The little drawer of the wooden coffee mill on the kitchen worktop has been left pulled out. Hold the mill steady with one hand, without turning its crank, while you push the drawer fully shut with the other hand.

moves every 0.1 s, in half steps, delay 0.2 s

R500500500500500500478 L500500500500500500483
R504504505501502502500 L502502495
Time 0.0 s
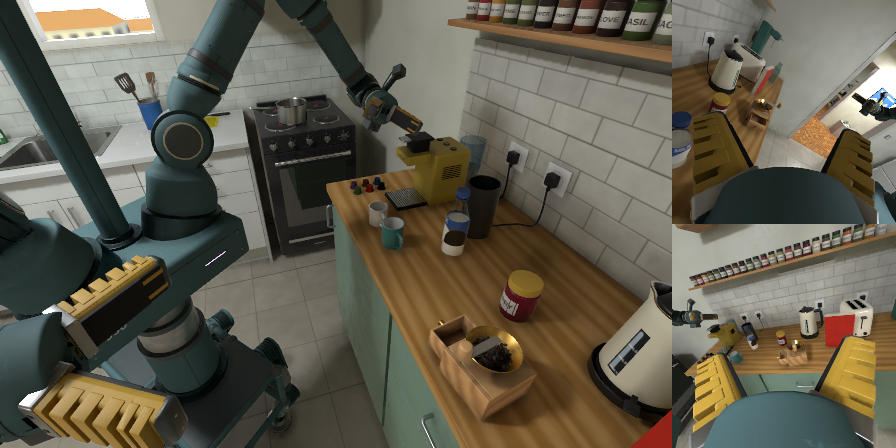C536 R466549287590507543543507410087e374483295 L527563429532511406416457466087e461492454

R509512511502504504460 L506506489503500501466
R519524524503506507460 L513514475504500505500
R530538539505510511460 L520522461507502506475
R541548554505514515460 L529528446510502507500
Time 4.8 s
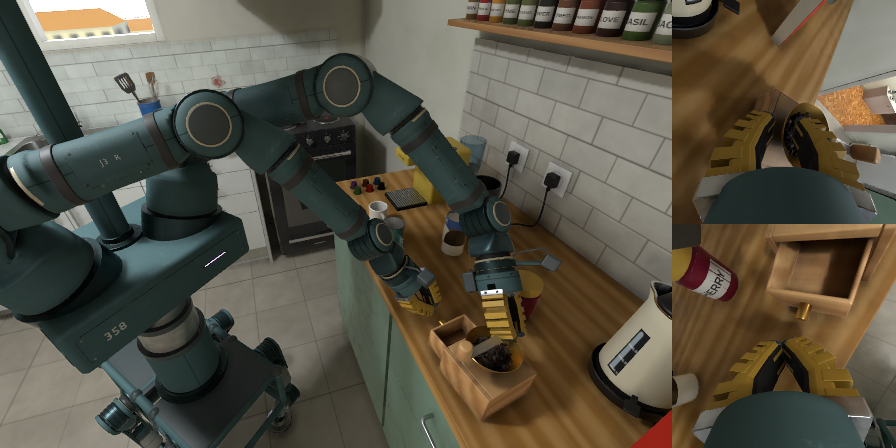C536 R540639367562577484443531424000e448543375 L565623338509566426432450447022e501536401

hold
R502500499
hold
hold
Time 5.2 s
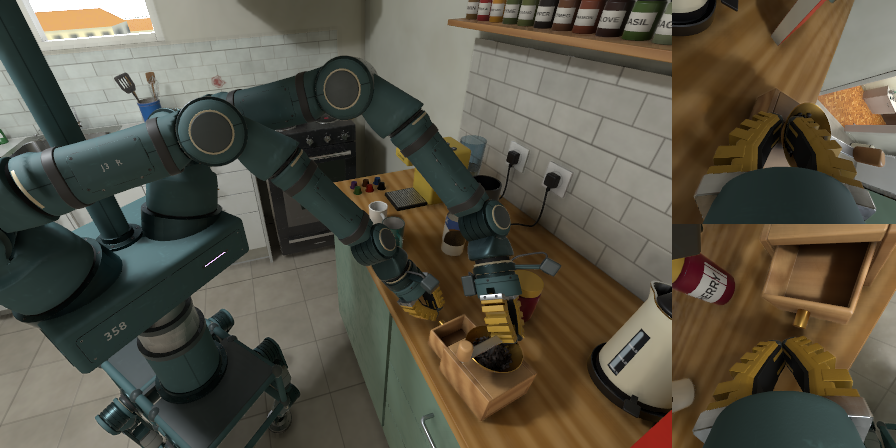C536 R541639366562577484443531424000e449544374 L565623337509566426432449447002e501537401

hold
hold
R506500493
R511500484
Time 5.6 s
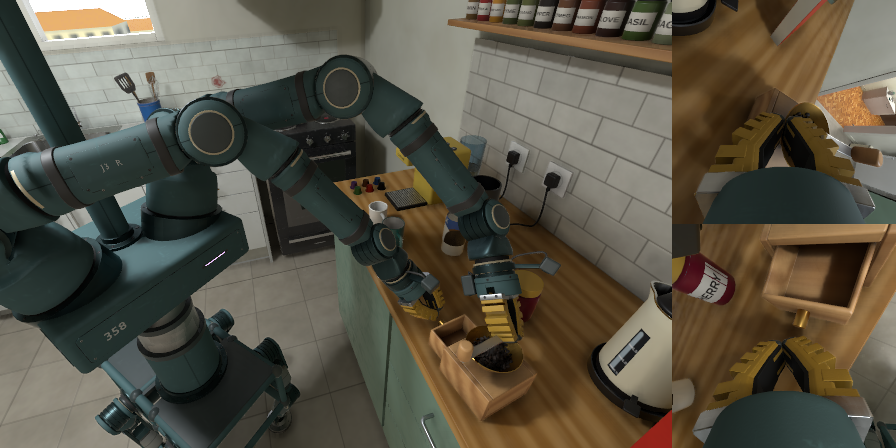C536 R541639366562577484443531424000e449544374 L565623337509566426432449447001e501536401

R514500477
R512500473
R515500469500502500500
R515500469
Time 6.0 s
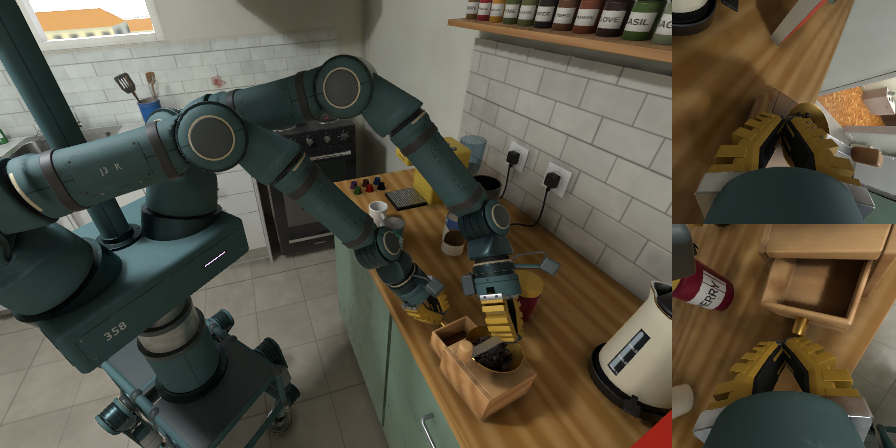C536 R544639362562577484443531424000e451545370 L565623337509566426433449446001e501536401

R515500469
R515500469
R514500472
R512500477
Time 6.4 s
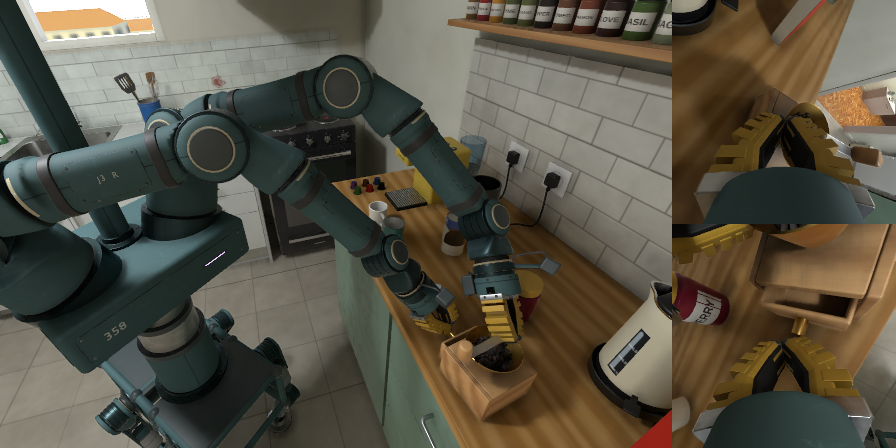C536 R547639355562577484442531425000e453546363 L565623337509566426433449446001e501536401

R508500483
R505500487
R504500489
hold
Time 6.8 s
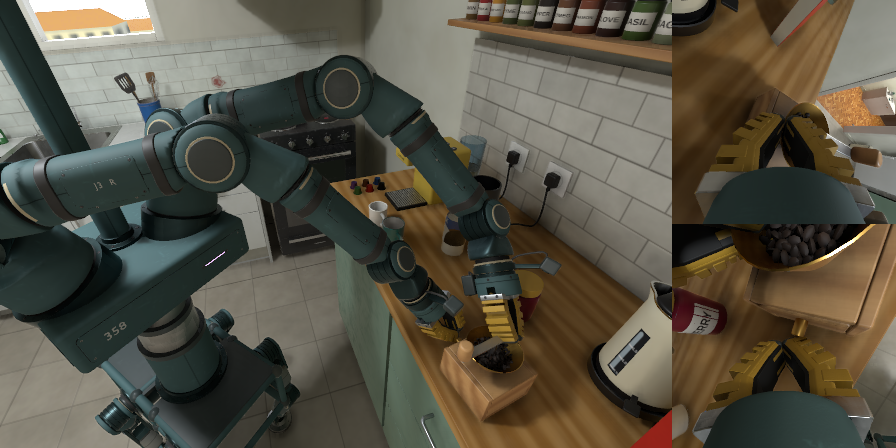C536 R548639353562577484442531425000e454546360 L565623337509566425433449447000e501537400

hold
R500500496 L500504504500502500510
R496498502 L499504503500502500507
R488494512 L501502502
R479486522 L500500500
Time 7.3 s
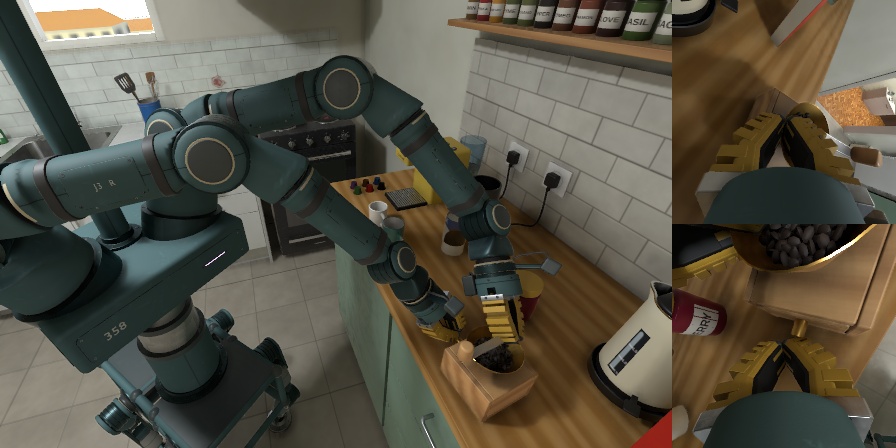C536 R548639353562577484442531425000e453546360 L565623337509566425433449447000e501537401

R470478531
R464470529
R464466522 L502492504
R466464517500500500540 L502484510
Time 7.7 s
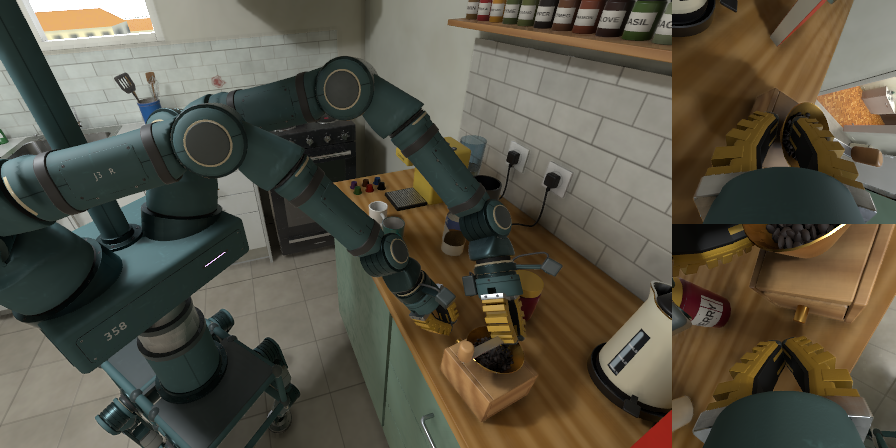C536 R543636357562577484442531425000e450540369 L565623337509566425432449447015e501537400

R465462515500500500540 L505468522
R464460513500500500540 L506454534
R469464509500500500540 L502444545
R475470507500500500540 L494442551502500499540
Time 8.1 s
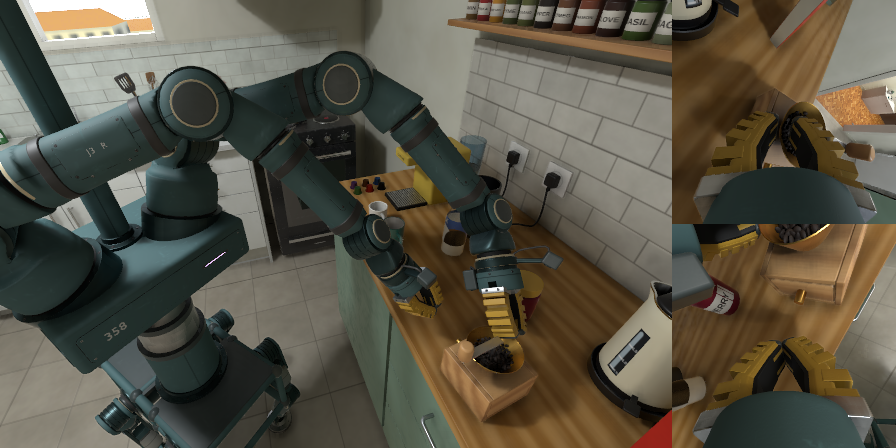C536 R536628361563576484442532425001e444531376 L566618340509566425432449447015e500532403

R480478504501500502540 L480450550502500499540
R488486503501500502537 L470466541500500500540
R496494500 L472482530498500501540
L479492518500500500540
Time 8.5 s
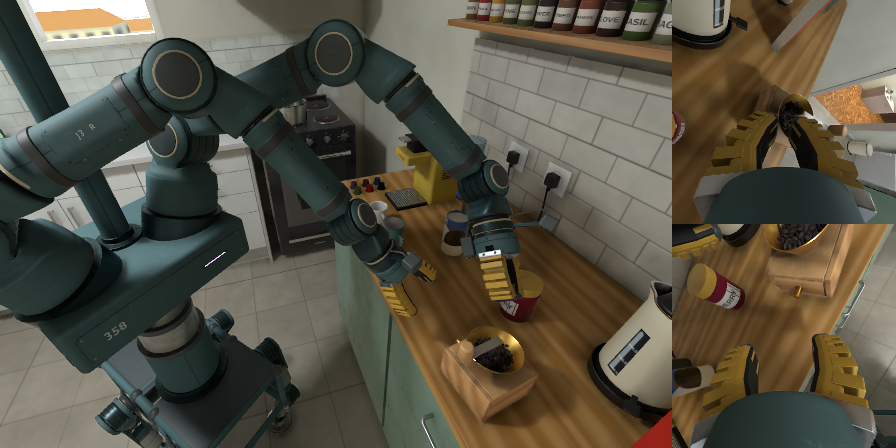C536 R531622362562577485443532425078e441525378 L563607350509566426432450447015e496521410

R500500500 L491498508500502500540
L496500502500502500531
hold
hold
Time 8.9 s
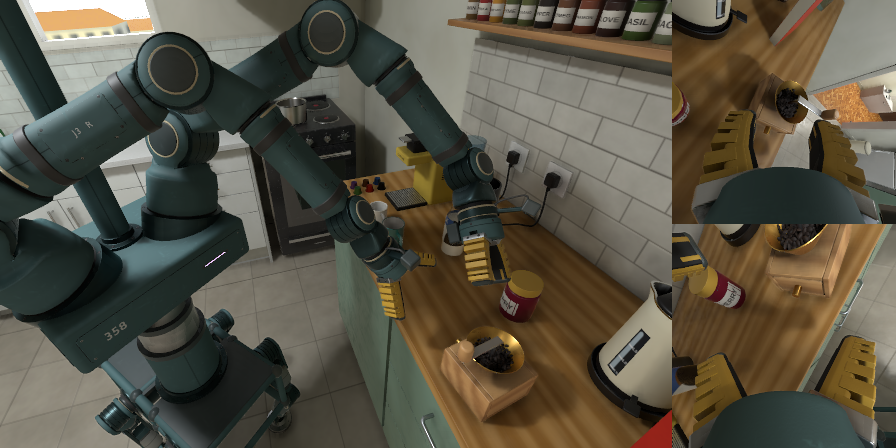C536 R530621362562577485442531425087e441524378 L560605354509566425432450447064e495518412

hold
hold
hold
hold
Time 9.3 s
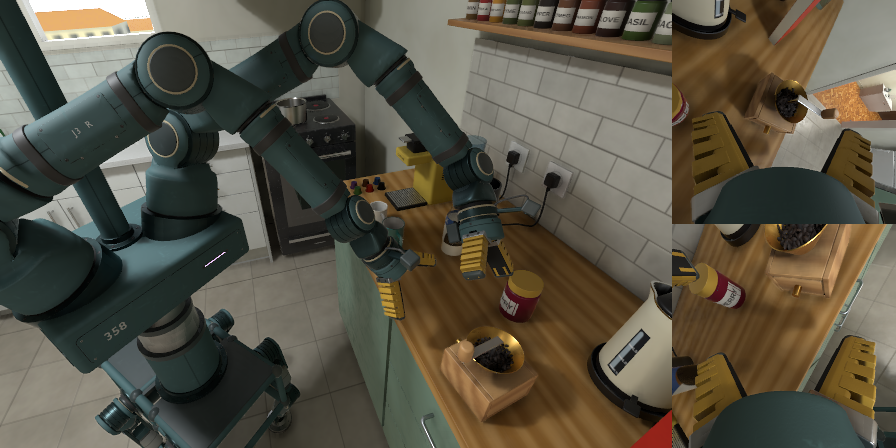C536 R531621362562577485442531425087e441524378 L560606353509566425431450447087e495518412

hold
hold
hold
hold
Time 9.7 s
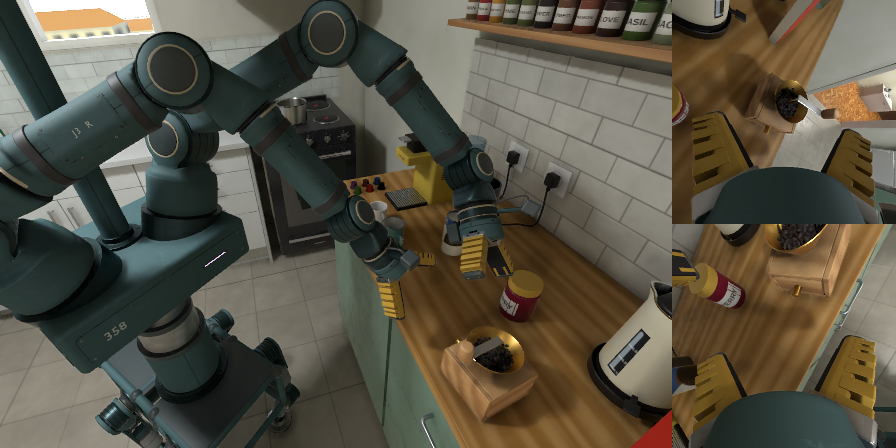C536 R531621362562577485442531425087e441524378 L560606353509566425431450447087e495518412

hold
hold
hold
hold
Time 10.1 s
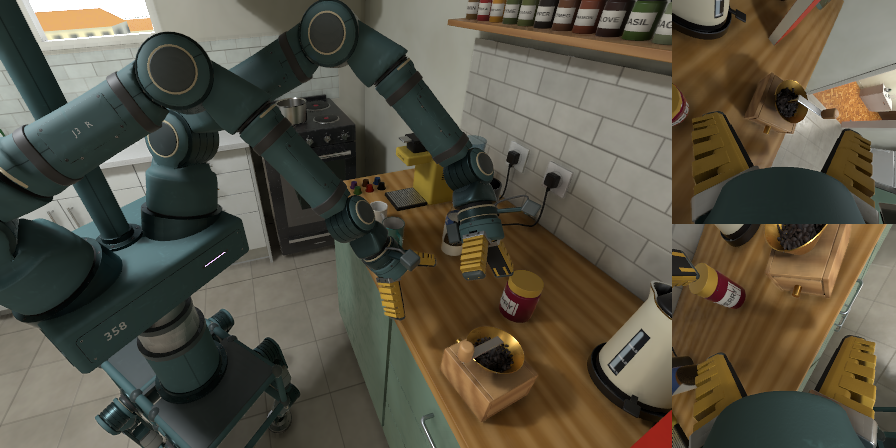C536 R531621362562577485442531425087e441524378 L560606353509566425431450447087e495518412

done
